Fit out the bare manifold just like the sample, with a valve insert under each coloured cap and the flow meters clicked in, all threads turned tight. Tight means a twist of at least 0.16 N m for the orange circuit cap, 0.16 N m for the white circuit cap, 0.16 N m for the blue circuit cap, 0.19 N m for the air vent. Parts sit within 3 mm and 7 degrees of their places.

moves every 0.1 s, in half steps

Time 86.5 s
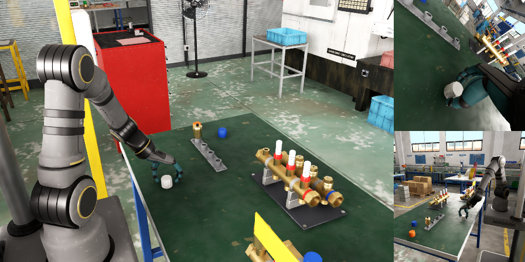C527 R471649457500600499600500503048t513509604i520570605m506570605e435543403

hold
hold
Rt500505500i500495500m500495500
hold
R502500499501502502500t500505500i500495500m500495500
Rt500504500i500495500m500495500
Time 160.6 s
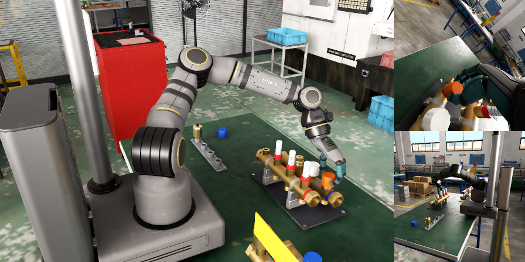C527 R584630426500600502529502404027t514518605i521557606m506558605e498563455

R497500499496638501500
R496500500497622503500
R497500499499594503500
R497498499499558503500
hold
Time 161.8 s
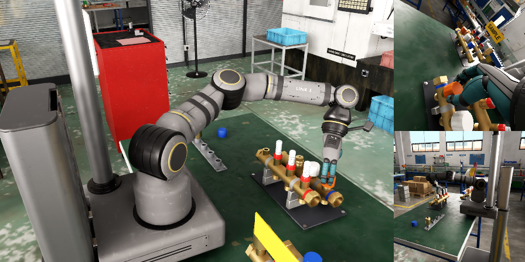C527 R583630426500600500448500415030t514515605i521558606m506559606e517574448

R500500500502472499500t500499500i500502500m500502500
R500500500502442499500t500498500i500503500m500503500
R500498500500404500500t499494499i500510499m500507500e418468544
R500498500500376500500t499494499i499509499m500507499
R501498497498360501500t499497500m500505500
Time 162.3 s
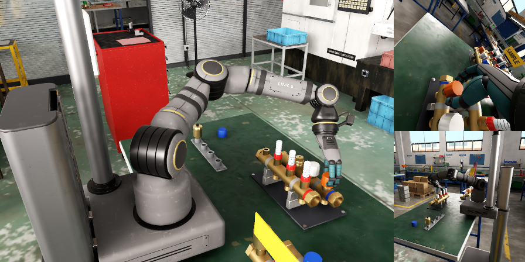C527 R584630426500600502500502400044t513510604i520567605m506566605e506569454

R501498497497354499500t499500500i499502500
R501498497497352499500
R499500498499352498500
R499502498500354500500t500501500
R499504498500360500500
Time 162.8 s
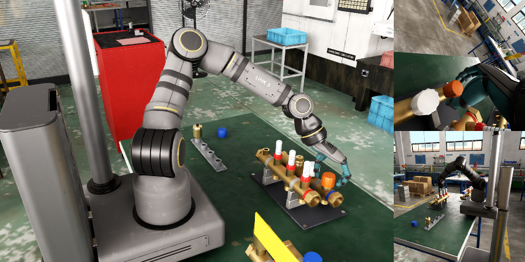C527 R583631425498600501586502450045t513510604i520568605m506567605e493547446

R501498502499384498500
R503492503500410496500
R503490503502432495500
R503492503503442497500e527470390
R504492500501446497500
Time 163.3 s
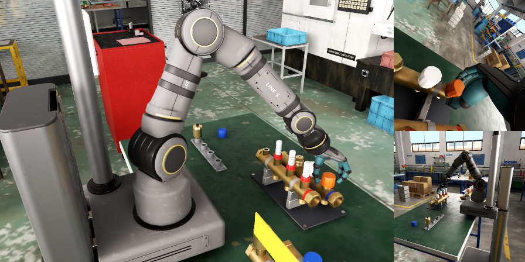C527 R583631426499600500600501507044t513511604i520568605m506567605e500532418

R504492500501448497500
R504492499502446499500
R504492499502444499500e522502409
R504492500502444499500
R503494503502444499500
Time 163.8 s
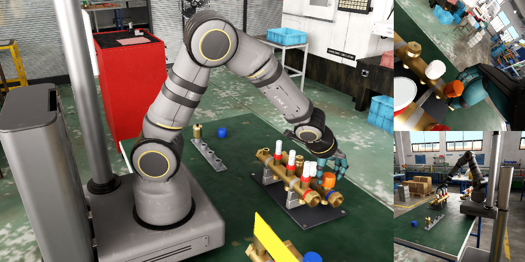C527 R583631426499600499590501544044t513511604i520568605m506567605e505531399

R503496503502436499500
R503496501502412499500
R503498501502384499500
R502498499503364501500
R501500497503356501500
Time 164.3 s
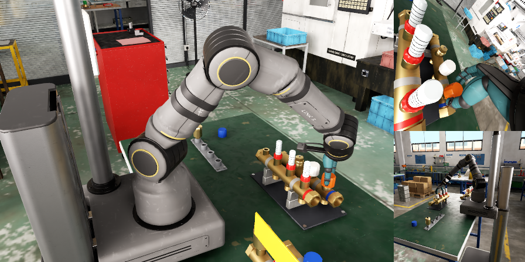C527 R584630427500600499537501593044t513511604i520568605m506567605e513537387

R499502496501354502500
R499502496500354500500
R497502497500354500500
R499502496498354501500
R499504496496352501500
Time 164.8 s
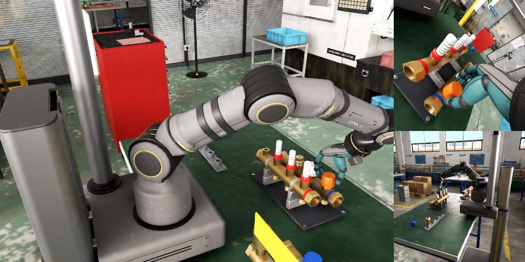C527 R584630426501600501438500579043t513511604i520568605m505566605e530554386

R497504499496356501500m500502500
R497504499496374501500
R497502499496398501500
R497500499496436501500
hold
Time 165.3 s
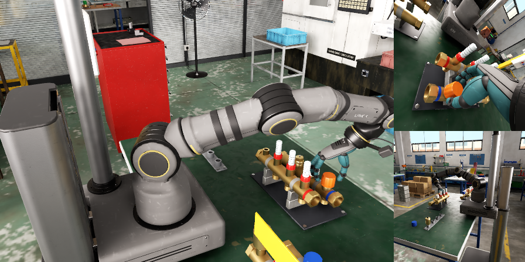C527 R583630426500600501401500515044t513511604i520568605m505568605e538567399

R498500501498488501500
R500500500
hold
Rt500501500m500499500
Rt500505500i500495500m500495500
hold
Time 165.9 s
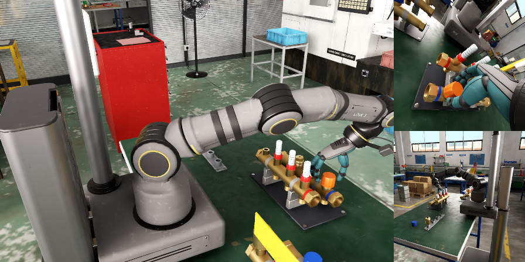C527 R583630426500600500401500512042t513512605i520567605m505566605e538568400

Rt500505500i500495500m500495500
R500500500500502500500t500504500i500495500m500495500
Rt500499500i500495500m500495500
Ri500495500m500495500
Ri500495500m500495500
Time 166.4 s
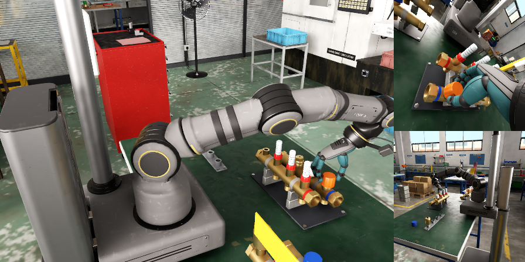C527 R583630426500600500401500513032t513514605i520559606m505558606e538568400

R500498500499502498500i500495500m500499500
R502498499499518498500t500507499i500497499m500497499
R502500499500544500500t501519496i499492497m500492496
R502500499500578500500t502528492i498487495m499487494
R502500499500608500500t503525493i498487496m499488495
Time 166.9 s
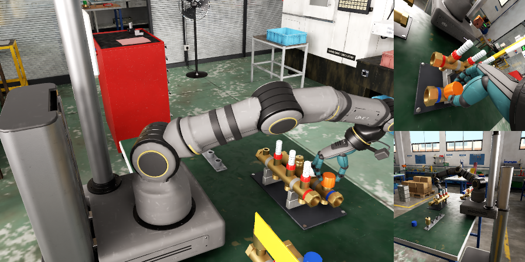C527 R583630426501600499408501540027t512517604i520557605m505557605e537566397

R503498501500628500500t503521495i498489497m500490496
R503498501502638499500t503523494i498488497m500488496
R502498499503642501500t503526492i498486496m500487495
R502498499503642501500t503528491
R502498499501642502500
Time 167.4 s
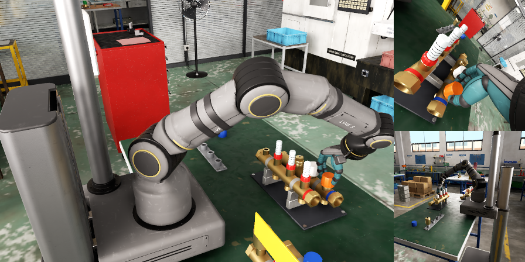C527 R584630427500600500481501598027t512517604i520556605m505556605e526550384

R501498497500642500500
R501498497500642500500
R501500497500642500500
R500500496500628500500
R500500496500608500500
